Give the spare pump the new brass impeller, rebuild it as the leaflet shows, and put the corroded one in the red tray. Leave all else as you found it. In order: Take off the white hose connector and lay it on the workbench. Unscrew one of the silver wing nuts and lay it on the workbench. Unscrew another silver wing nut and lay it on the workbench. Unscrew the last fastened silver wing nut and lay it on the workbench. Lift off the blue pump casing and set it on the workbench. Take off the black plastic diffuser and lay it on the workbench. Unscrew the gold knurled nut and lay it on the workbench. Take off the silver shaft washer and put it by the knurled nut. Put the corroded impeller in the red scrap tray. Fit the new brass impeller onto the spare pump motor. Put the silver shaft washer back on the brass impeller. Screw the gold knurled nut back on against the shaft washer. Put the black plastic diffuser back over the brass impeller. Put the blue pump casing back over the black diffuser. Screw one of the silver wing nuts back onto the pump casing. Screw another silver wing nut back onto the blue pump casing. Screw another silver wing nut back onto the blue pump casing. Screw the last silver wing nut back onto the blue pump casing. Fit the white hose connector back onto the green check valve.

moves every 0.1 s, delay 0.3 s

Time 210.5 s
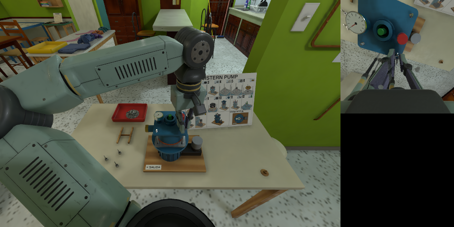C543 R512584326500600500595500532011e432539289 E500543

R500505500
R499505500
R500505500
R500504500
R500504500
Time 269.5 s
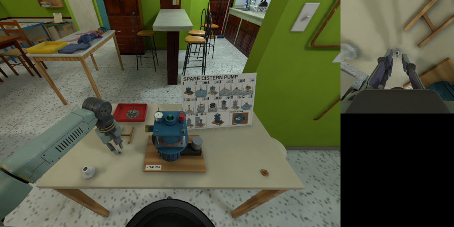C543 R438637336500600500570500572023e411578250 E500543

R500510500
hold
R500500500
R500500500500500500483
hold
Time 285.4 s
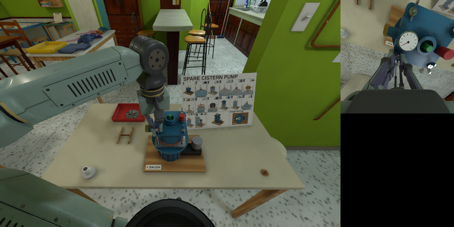C543 R489588326500600500595500530011e422541266 E500543

R500500500500528500500
R500500500500518500500
hold
hold
R500500500500500500514
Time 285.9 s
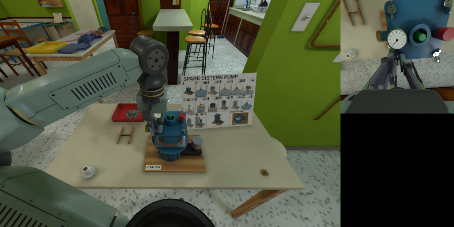C543 R489588326500600500599500486011e420548271 E500543

R500500500500500500511
hold
hold
hold
hold
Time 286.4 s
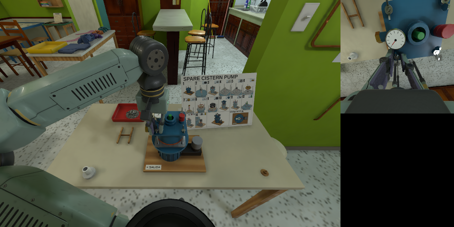C543 R488588326500600500599500485023e420549271 E500543

R500488500
R500477500e505487498
R497472499500498500504
R489474498500494500506
R470483495500485500500
R451495491500477500505e490503458
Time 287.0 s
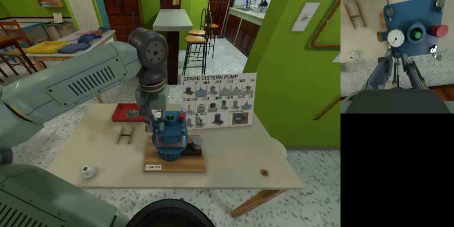C543 R488581326500600500599500486023e421544270 E500543

R440503489500472500500e488508449
R436507488500470500507e491511449
R435511488499469500500e497505448
R437515488499470501507e505494450
R439520488500470501500e505499457
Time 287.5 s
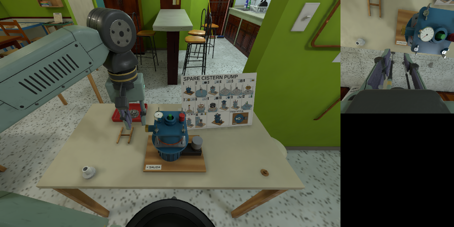C543 R466577322501600500597499523035e417547248 E500543

R439526489500469501507e503507465
R444534490500469501500e501512473
R449542491500469501508e500515478
R458550493500470501500
R465556494500469501508
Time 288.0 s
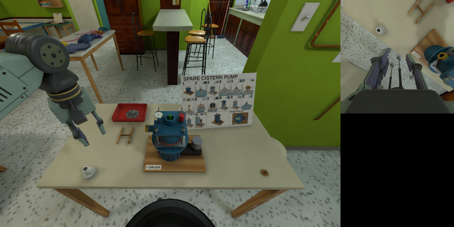C543 R432587315501600500569499573049e419549227 E500543

R476559497500470501500
R485559498500472501504
R493550499500478501500
R498533500500485501500
R501517501501492501500
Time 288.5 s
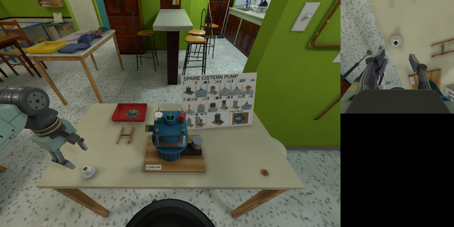C543 R413616311501600499518500598061e417561221 E500543

hold
hold
R500500500
R500502500
R499509500
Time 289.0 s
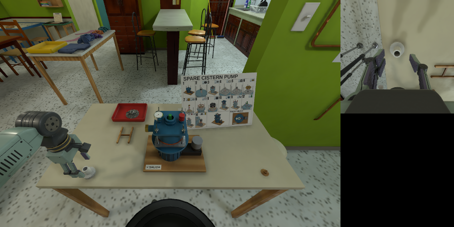C543 R412628311500600500499500600062e416564220 E500543

R498517500
R499524500
R500527500
R500526500
R500521500
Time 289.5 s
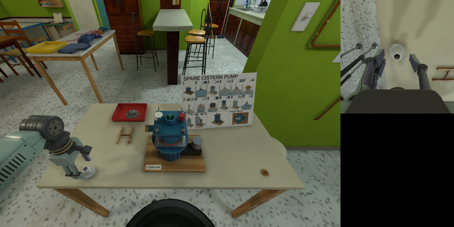C543 R411635311500600500499500600062e416567221 E500543

R500512500
hold
hold
R500500500500500500474
R500500500
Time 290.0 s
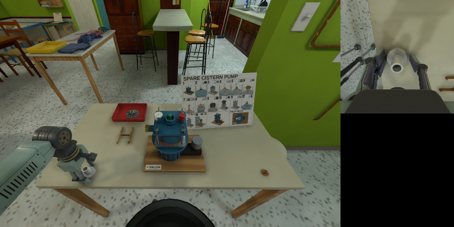C543 R411644311500600500499500600062e415571221 E500543

hold
hold
hold
hold
hold
hold
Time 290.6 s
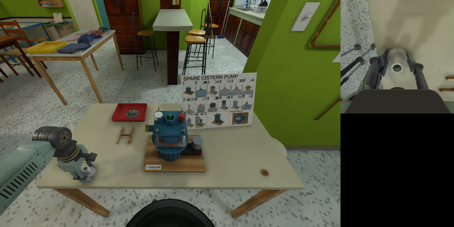C543 R411644311500600500499500600049e415571221 E500543

hold
hold
R500489500
R501476500
R503459501
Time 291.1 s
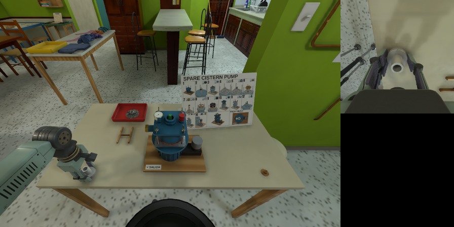C543 R411644311500600500499500600048e415571221 E500543

R506446502
R511440503
R517441505
R525441508
R532444510
